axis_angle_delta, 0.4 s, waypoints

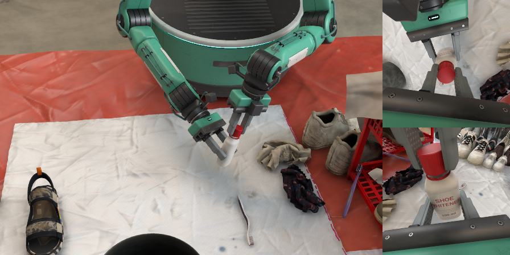R 637 -74 144, 75 54 -38, 66 -68 33, 47. L 621 -51 221, 17 -29 -94, -33 88 -34, 30. Camera 1734 -335 1335, -71 10 -70, 11 99 3

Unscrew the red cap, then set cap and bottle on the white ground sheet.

right position: 0.0 -0.1 0.0; rotation: 0.32 0.95 -0.01 0.5; gripper: 4.2
left position: 0.1 0.0 0.0; rotation: -0.16 0.28 0.95 49.5; gripper: 1.8
